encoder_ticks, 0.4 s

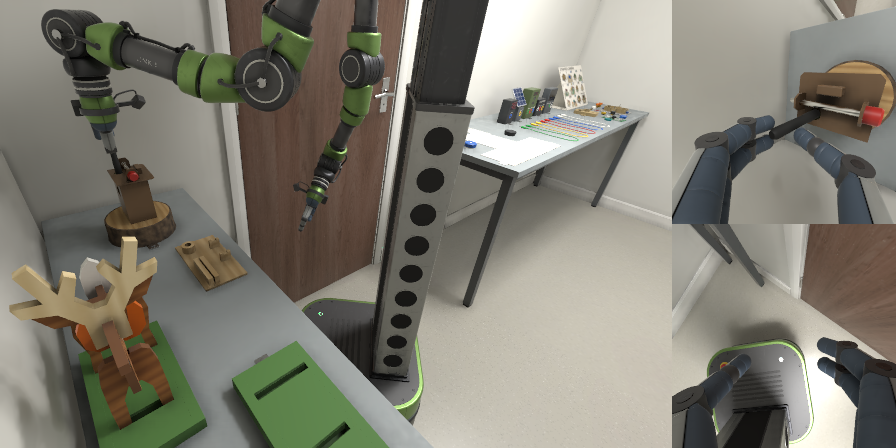R joints 40 -9 35 55 -59 4, 230 -201 651, 32 5 -95, -7 -99 -7, 70, tips 0 -44 145, 12 43 146, -12 43 146. L joints 1 16 89 0 -105 -49, 620 159 1042, 42 -48 -77, -51 58 -64, 20, tips 0 19 146, 12 -18 147, -12 -18 147. Torso joints 816. Base. Camera 49 871 1312, 5 -85 -52, -99 -9 5
2503,1945,2447,2678,1379,2093,70,0,-44,145,12,43,146,-12,43,146,2054,2229,3061,2044,854,1488,20,0,19,146,12,-18,147,-12,-18,147,816,0,0,2048

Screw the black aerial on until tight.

2502,1946,2446,2679,1379,2093,70,0,-44,145,12,43,146,-12,43,146,1950,2176,3134,2046,835,2172,20,0,19,146,12,-18,147,-12,-18,147,816,0,0,2048
